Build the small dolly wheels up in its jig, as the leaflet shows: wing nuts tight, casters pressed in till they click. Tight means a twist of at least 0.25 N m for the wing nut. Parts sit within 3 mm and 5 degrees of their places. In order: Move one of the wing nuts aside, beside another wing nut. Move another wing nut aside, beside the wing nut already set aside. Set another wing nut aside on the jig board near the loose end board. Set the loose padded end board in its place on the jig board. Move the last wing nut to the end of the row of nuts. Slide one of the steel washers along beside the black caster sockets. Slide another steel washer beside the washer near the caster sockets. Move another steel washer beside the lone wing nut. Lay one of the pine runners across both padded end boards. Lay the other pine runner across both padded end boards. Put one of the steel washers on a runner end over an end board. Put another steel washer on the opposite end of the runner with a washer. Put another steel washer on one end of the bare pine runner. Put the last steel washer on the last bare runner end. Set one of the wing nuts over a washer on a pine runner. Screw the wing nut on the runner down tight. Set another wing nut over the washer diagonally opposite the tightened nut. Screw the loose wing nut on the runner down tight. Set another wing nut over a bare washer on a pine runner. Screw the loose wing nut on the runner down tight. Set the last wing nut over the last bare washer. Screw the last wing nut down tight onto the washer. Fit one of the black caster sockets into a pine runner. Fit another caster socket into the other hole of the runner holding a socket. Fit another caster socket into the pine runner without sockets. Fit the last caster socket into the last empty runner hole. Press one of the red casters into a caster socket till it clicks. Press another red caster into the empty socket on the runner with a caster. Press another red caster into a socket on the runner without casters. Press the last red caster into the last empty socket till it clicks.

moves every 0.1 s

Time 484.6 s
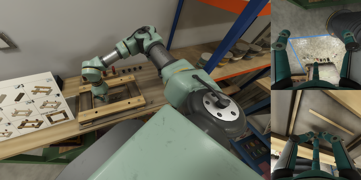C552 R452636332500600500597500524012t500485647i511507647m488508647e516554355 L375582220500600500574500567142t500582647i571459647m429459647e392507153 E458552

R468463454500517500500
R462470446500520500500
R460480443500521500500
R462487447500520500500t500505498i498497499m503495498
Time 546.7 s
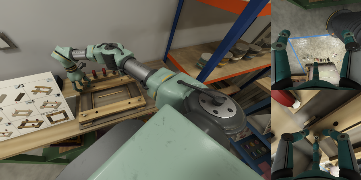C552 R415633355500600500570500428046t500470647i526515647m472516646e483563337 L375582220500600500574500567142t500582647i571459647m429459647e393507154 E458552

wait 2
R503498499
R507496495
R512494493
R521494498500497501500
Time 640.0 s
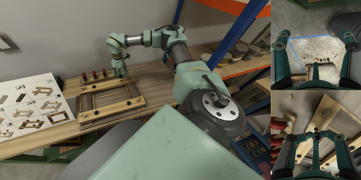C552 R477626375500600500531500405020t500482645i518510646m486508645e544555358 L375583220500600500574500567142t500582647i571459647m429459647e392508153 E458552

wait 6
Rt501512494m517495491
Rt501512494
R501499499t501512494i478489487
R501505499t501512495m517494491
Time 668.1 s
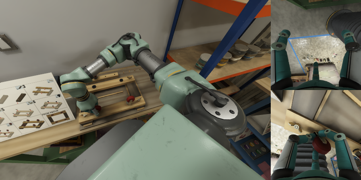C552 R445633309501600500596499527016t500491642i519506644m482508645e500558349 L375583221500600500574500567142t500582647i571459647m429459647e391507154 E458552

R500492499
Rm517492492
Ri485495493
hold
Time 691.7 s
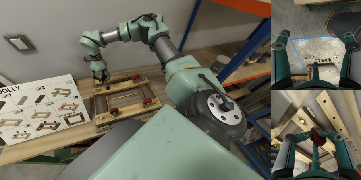C552 R452618360500600500584500554025t500480645i518510646m482510646e520544355 L375583220500600500574500567142t500582647i571459647m429459647e392508153 E458552

R519493483500535500500
R513495489500523500500
R507497495499512500500
R503498498
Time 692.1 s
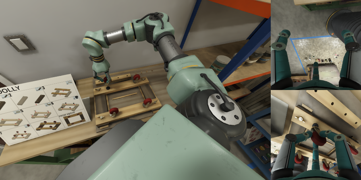C552 R456617356500600500595500530025t500480645i518510646m481510646e525544356 L375583220500600500574500567142t500582647i571459647m429459647e392508153 E458552

Rt500509496m519493491
hold
hold
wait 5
R501504500
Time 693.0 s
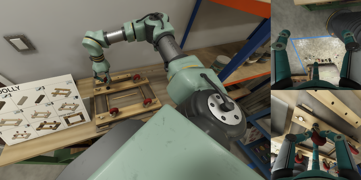C552 R456617356500600500595500530025t500480645i518510646m481510646e525544356 L375583220500600500574500567142t500582647i571459647m429459647e392507153 E458552

R501510499501499500500
R502512499
R502510499500498500500m519494490
R502508500500499500500
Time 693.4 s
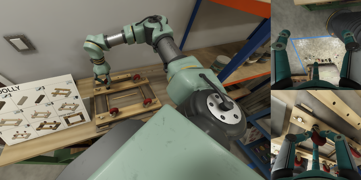C552 R456621356500600500595500531025t500480645i518510646m482510646e525546356 L375583220500600500574500567142t500582647i571459647m429459647e392507153 E458552

R502507500
R501505500
hold
hold
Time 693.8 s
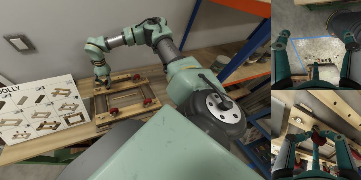C552 R456623356500600500595500531025t500480645i518510646m482510646e525547356 L375583220500600500574500567142t500582647i571459647m429459647e392507153 E458552

hold
R501506499
R500515499
R498522498
R496523498
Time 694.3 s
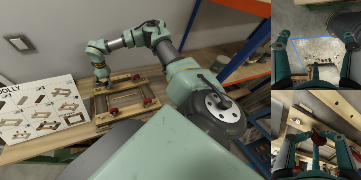C552 R456627356500600500595500531025t500481645i518510646m482510646e524550357 L375583220500600500574500567142t500582647i571459647m429459647e392508153 E458552

R498522498t500507497i482495492m518494492
R499523499t500504498
R501520500t500501500i481498492m518496493
R502518500t500502499i484494493m515493493
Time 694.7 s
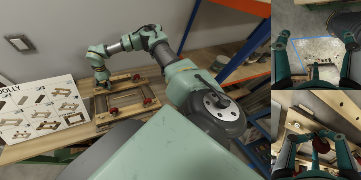C552 R454633356500600500595500531019t500487642i518508645m482508645e522553357 L375583221500600500574500567142t500582647i571459647m429459647e391508154 E458552

R502516499
Rt500502499m516494494
hold
R500513499
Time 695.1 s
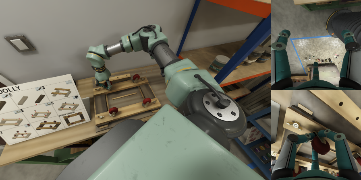C552 R453633357500600501595500531017t500489642i518506643m482506643e520554357 L375583221500600500574500567142t500582647i571459647m429459647e390508155 E458552

R500508499
R500502499i485496495
R500497499
R501493499
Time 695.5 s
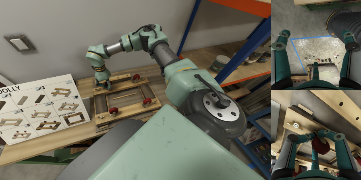C552 R454633357501600500595499531017t500489642i518506644m481506644e521553357 L375583221500600500574500567142t500582647i571459647m429459647e391507155 E458552

R501493499
Rm517495493
Ri485495493
hold
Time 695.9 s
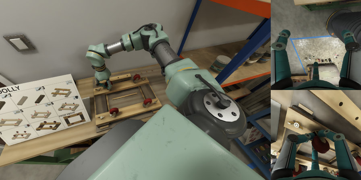C552 R455632356501600500595500531018t500488642i518506645m481506645e522552356 L375583220500600500574500567142t500582647i571459647m429459647e392507153 E458552

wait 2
R500497499i484495492m517495492
R500499499i488496494m513496494
Rt500501500i496499499m505499499
Rt500499500i501500500m499500500
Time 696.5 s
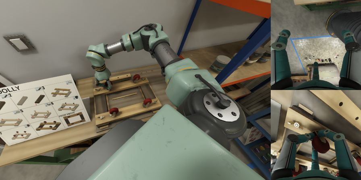C552 R454632356500600500595500531018t500488642i518506645m481506646e522553356 L375583220500600500574500567142t500582647i571459647m429459647e392507153 E458552

Rt500497500i502501500m498501500
R501500499t500496500i502501499m497501499
Rt500495501i503502500m497502500
Rt500489502i506506500m494506500
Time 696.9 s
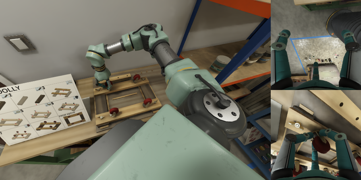C552 R454632356500600500595500531025t500484643i521507645m478508646e522553356 L375583220500600500574500567142t500582647i571459647m429459647e392508153 E458552

Rt500488503i506507501m495506501
Rt500489503m497506501
Ri502504501
R502497500t500497501
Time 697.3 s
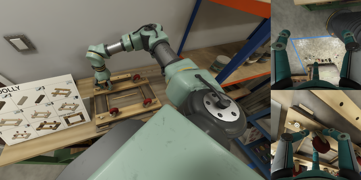C552 R454632356500600500595500531044t500471646i526515646m474515647e522553356 L375583220500600500574500567142t500582647i571459647m429459647e392508153 E458552

R501488500
R501477500t500499500
R501467499
R504461496
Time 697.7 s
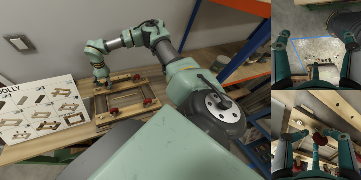C552 R454625356500600500595500531045t500470646i526515647m474515647e523549356 L375583220500600500574500567142t500582647i571459647m429459647e392507153 E458552

R511456487
R519452477
R527452467
R531456462
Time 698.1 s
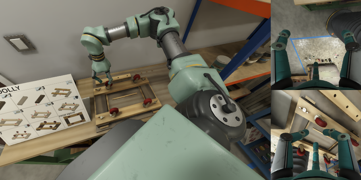C552 R461609348500600501595500531045t500469646i526515647m474515647e529539356 L375583220500600500574500567142t500582647i571459647m429459647e392508153 E458552

R528466466
R522476474
R513487485
hold
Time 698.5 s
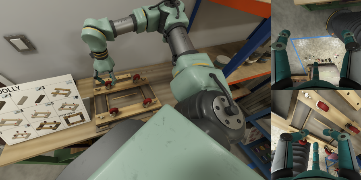C552 R467601339500600501595500531045t500469646i526515647m474515647e535534356 L375583221500600500574500567142t500582647i571459647m429459647e391508154 E458552

R502498498
hold
hold
hold
hold
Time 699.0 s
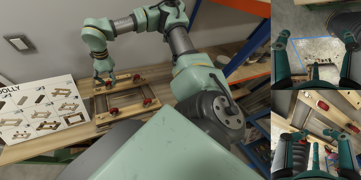C552 R467601339500600500595500531045t500469646i526515647m474515647e536534356 L375583220500600500574500567142t500582647i571459647m429459647e392507154 E458552

hold
R501499500
hold
hold
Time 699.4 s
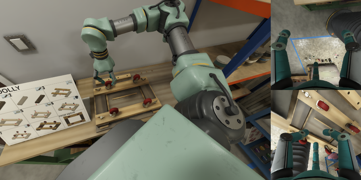C552 R467601339500600500595500531045t500469646i526515647m474515647e535534356 L375583220500600500574500567142t500582647i571459647m429459647e392507154 E458552

hold
hold
hold
hold
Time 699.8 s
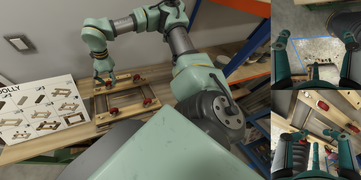C552 R467601339500600500595500531045t500469646i526515647m474515647e535534356 L375583220500600500574500567142t500582647i571459647m429459647e392507154 E458552

done
